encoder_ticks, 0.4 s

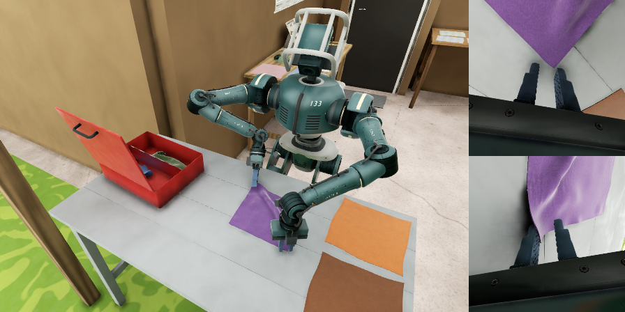R joints 99 30 -130 143 22 -73 20, 355 -75 27, 62 25 -75, 69 29 67, 22. L joints 96 25 -112 69 103 -73 -103, 570 168 27, 0 -2 -100, -59 81 -2, 23. Torso joints 358. Base. Camera 1115 339 833, -66 -45 -60, -55 84 -2
3177,2394,574,3674,2294,1221,2281,22,3138,2337,772,2831,3219,1218,872,23,358,0,0,2048

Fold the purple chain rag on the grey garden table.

3315,2447,609,3661,2607,1327,2158,35,3201,2368,759,2924,3243,1199,1091,40,359,0,0,2048
